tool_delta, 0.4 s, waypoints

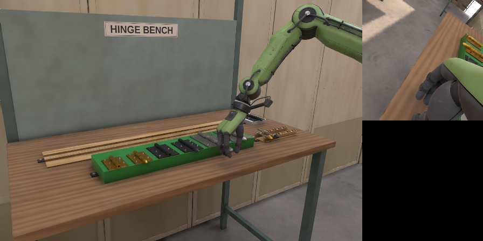R 181 382 900, 12 99 2, -84 11 -53, 23, tips 15 28 125, 23 66 126, 6 66 125, -10 41 66. Base. Camera 431, 1 29 96, 100 -2 0

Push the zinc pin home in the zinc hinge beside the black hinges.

R489514499506498502501t500500500i500500500m500500500r500500500 B500500500
